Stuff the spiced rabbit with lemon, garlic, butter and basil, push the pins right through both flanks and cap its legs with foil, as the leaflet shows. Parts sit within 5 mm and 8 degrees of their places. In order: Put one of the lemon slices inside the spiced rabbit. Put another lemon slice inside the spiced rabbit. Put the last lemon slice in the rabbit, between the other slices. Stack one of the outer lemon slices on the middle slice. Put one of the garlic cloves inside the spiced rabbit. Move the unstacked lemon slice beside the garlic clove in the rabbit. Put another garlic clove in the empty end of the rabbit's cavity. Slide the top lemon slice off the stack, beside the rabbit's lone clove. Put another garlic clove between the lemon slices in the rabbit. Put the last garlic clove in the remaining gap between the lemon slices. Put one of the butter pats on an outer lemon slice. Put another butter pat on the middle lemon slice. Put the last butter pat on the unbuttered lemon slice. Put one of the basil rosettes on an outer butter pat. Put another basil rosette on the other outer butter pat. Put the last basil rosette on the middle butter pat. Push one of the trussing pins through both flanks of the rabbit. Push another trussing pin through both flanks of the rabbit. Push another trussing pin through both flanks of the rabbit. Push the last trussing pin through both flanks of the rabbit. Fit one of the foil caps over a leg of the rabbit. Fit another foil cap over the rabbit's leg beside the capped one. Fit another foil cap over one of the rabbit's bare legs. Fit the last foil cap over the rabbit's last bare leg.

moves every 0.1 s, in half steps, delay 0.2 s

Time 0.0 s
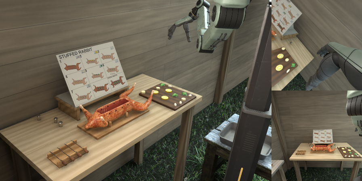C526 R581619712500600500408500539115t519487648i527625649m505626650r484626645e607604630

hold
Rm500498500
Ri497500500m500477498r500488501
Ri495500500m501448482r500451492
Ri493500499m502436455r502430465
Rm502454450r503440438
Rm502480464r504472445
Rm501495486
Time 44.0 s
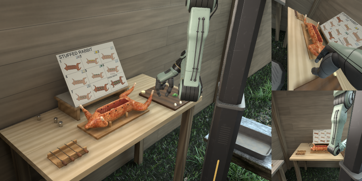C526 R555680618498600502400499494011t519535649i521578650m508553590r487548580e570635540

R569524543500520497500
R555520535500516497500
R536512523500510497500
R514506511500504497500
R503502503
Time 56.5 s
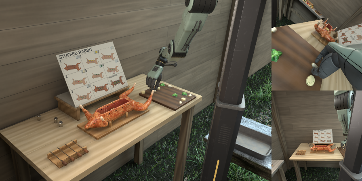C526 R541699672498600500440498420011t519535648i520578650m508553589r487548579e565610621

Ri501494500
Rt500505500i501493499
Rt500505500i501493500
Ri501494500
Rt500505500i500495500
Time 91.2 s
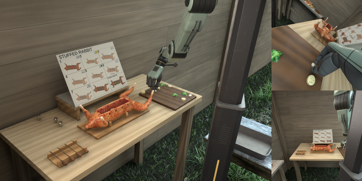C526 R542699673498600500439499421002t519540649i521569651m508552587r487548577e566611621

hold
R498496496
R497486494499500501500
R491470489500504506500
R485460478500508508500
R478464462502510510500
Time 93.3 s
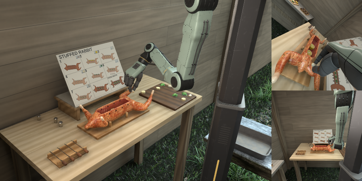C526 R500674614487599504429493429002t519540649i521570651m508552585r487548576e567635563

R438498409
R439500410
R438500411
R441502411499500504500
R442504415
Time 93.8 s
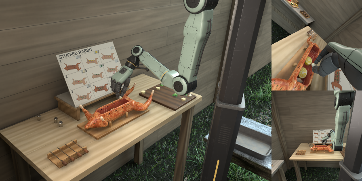C526 R483673590488599503432494427002t519540649i521570651m508552585r487548576e569636557

R450504428499502504500
R462502445
R478502465499500504500
R491500486
hold
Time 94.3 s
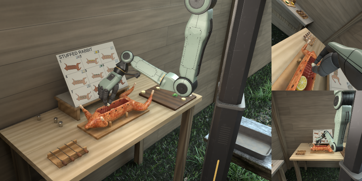C526 R469674571487599503431493428002t519540649i521570651m508552585r487548576e569636555

hold
R500504500
R500520500
R500538500
R500548500
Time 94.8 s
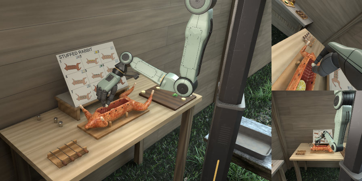C526 R469675570485599503431492428002t519540649i521570651m508552585r487548576e570636555

R501550499
R501546499
R500540500
R500530500
R500520500t501503499m500500499
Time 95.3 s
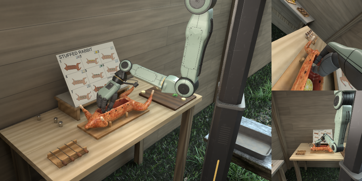C526 R469688570486599502432492428002t519540649i521570651m508552585r487548576e571636555

R500510500t500501500i500499500m500500499
Rt500499500i500501500m500500501
Rm500500501
Rt500499500i500501500
Rt500499500i500501500
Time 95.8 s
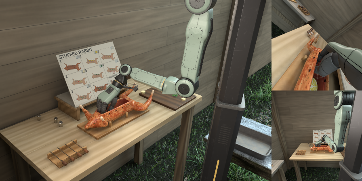C526 R469691570485599502431492428003t519539649i521571651m508552585r487548576e571636555

Rt500497500i499503500
Rt500496500i499505500m500500501r500500501
Rm500500502r500500503
Rt501499500m500500502
Rm500500503r500500503
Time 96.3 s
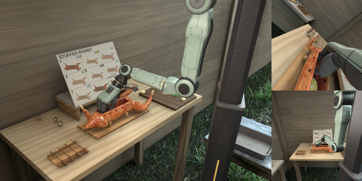C526 R469691570485599502431492428008t519536649i521574651m508552586r487548576e571636555

Ri500500499
Rm499500503
Rm499501502
Rt500501500
hold
Rm500501501
R499500499
R499488499
R500476500t500503500i500499500
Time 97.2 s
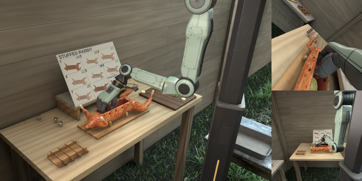C526 R469691570485599502431491428008t520537649i521575650m508552590r487548580e571636555

R506478508494496500500t500506500i501496500m500500499
R512486517486492503500
R515494522482488505500t500506499i501496500
R516498524482488505500t500505499i500496500
R512504519486492503500t500504500i500496500
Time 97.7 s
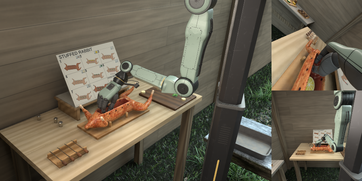C526 R471687572483598495435485426001t520542649i522572650m508553590r487548580e569636556

R507510513490494502500t500503500i500496500
R506520505t500503500i501496500
R500524500t500504500i501496500
R494518495500500500500i500495500
R488506489t500502499i500497499
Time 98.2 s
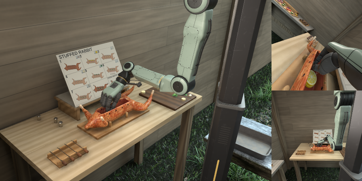C526 R473690575481597484440476424000t520548648i522566650m508553590r487548580e566635559

R485500486t500508497i501491497m500500497r500500498
R485500486t500508498m500500496r500500496
R485500486t500505499i501496499
R487500485m500500496r500500496
R488500486m500500496r500501497
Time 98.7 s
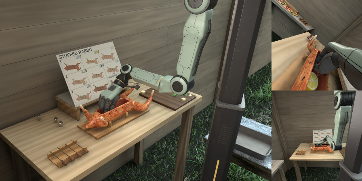C526 R470691572481597484440476424000t519549649i522564650m508553586r487548577e565635559

R487500488t500504499
R491500492
Rt500503499
hold
hold
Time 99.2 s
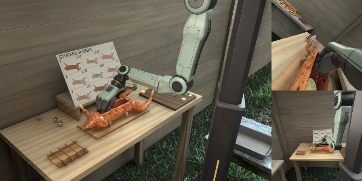C526 R467691569481597484440476424000t519549649i523564651m508553582r487549573e564635559

R503488503i500496499
R506476505i500497499
R509472511503500497500t500498499i500501500m500500502r500500501
R516474518508502491500t500489500i499511500m500500505r500499504
R531482534515504487500t500483500i498516500m500500507r500499506
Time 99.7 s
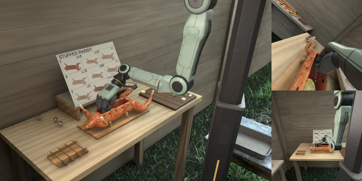C526 R468688570481597484440476424000t519549649i522564651m508553582r487549573e565635559

R544494550519506482500t500485500i498515500
R544504550518506481500r500500503
R537508540515504484500t500497500
R519516523510502490500
R506522508
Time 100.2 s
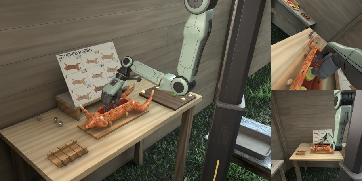C526 R478686581494600499435495425016t519532648i520581650m508553589r487548580e567635558

R500514500
hold
hold
Rt500502500i500497500
Rt500505500i500494500
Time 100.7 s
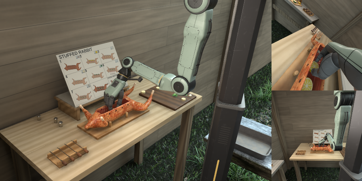C526 R480688583497600502434499425017t519531649i520581650m508553589r487548580e567635558

hold
Rt500505500i501492499
Rt500501500i501491499
Rt501500500
Rt501503499i501496499
Rt501508498i501494498m500500497r500500497
